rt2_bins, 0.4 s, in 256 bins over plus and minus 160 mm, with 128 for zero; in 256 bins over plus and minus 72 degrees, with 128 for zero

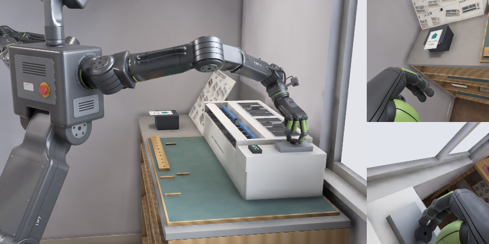R 418 -680 198, -1 0 -100, -29 -96 0, 21, tips 14 28 124, 24 64 125, 6 64 124, -10 42 57, -22 42 51. L 410 250 249, 1 1 -100, -100 1 -1, 47, tips 15 -16 125, 24 -78 126, 6 -78 126, -10 -40 66, -21 -39 59. Base. Camera -948 -1238 639, 78 57 -26, 59 -80 1

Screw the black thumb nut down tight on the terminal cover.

0 127 128 128 128 127 164 168 127 117 130 128 136 129 128 136 129 128 128 130 127 128 130 128 128 128 128 128 128 129 128 128 128 128 128 128 128 128 128 128 128 128 128 128 128 128 128 128
